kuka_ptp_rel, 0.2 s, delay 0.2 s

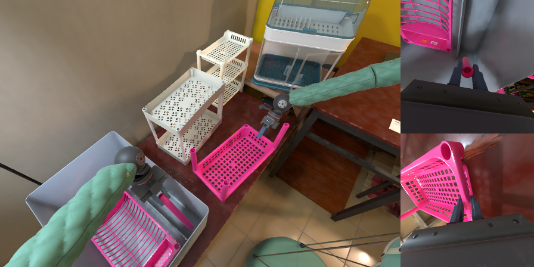R joints 64 47 -102 92 106 -43 17, 693 -173 61, -11 55 -83, 17 -81 -56, 16. L joints 82 67 -108 107 -78 80 -123, 593 411 229, -42 -15 -90, 36 -93 -1, 23. Torso joints 825. Base. Camera 350 376 904, 51 -27 -82, -51 -86 -3

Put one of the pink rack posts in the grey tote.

R: GRIP(0.0)
L: PTP_REL {A1 -0.01, A2 -0.03, A3 0.01, A4 0.02, A5 0.01, A6 0.00, A7 0.05}
L: GRIP(0.3)
